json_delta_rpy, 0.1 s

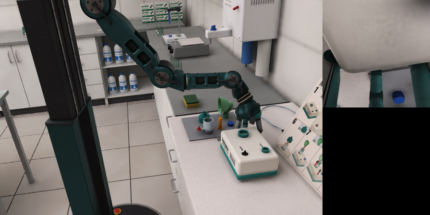R 606 -23 16, 0 -5 -100, -88 48 -3, 8, tips 0 -16 152, 15 9 152, -3 2 150. Base. Camera 418 -1030 682, -13 88 -46, 99 11 -7

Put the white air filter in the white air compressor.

{"arm": {"position": {"x": 0.4, "y": 1.4, "z": 7.0}, "grip": 0.00, "thumb": {"thumb_x": 0.0, "thumb_y": -2.0, "thumb_z": 0.0}, "index": {"index_x": 2.0, "index_y": 1.0, "index_z": 1.0}, "middle": {"middle_x": -2.0, "middle_y": 1.0, "middle_z": 1.0}}}
